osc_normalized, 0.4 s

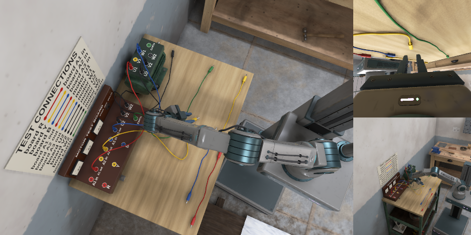R 126 -496 58, -56 45 -70, -63 -77 1, 23. Base. Camera 440 -411 1171, -25 -12 -96, -49 87 2

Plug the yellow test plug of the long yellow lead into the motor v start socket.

[-0.004, -0.004, -0.043, 0.002, 0.000, 0.012, 0.59, 0.000, 0.000, 0.000]
